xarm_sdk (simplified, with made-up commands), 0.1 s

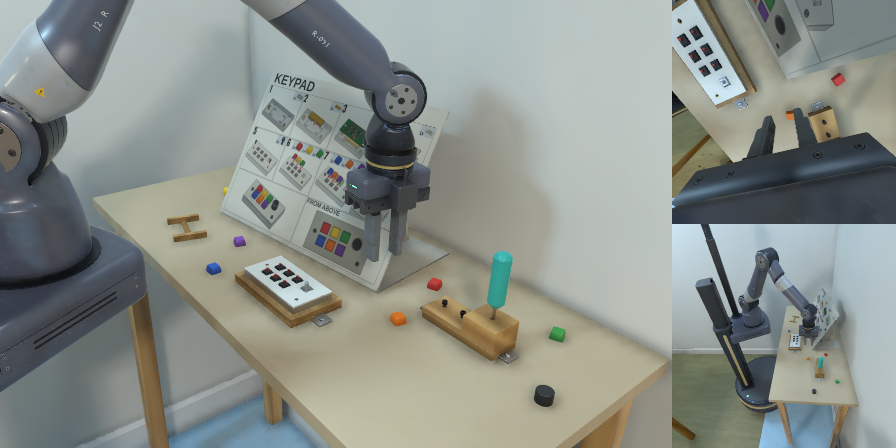R 335 -385 902, -1 1 -100, 85 -53 -1, 29. Camera -389 -670 1308, 81 40 -43, 45 -89 1
arm.set_servo_cartesian([334.9, -385.3, 901.8, -179.3, -0.5, 58.3])
arm.set_gripper_position(225)

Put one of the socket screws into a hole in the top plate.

arm.set_servo_cartesian([347.0, -440.6, 900.9, -179.7, -0.2, 56.3])
arm.set_gripper_position(171)
